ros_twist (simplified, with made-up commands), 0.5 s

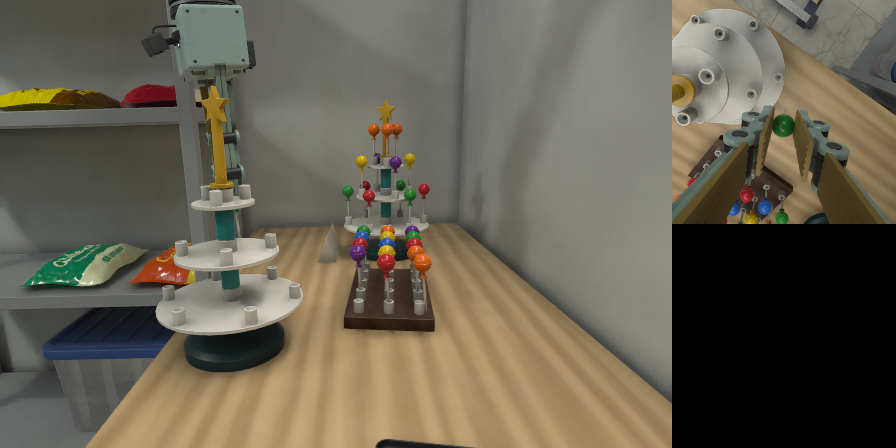R 772 -375 209, 2 -6 -100, 90 43 0, 25. Base. Camera 125 -542 296, 97 1 -23, 0 -100 -3

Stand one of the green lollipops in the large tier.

twist: {linear: {x: -0.161, y: 0.136, z: 0.016}, angular: {x: 0.04, y: -0.06, z: -0.28}}
gripper: {position: 0.024}
cmd_vel: {linear: {x: 0.000, y: 0.000}, angular: {z: 0.000}}
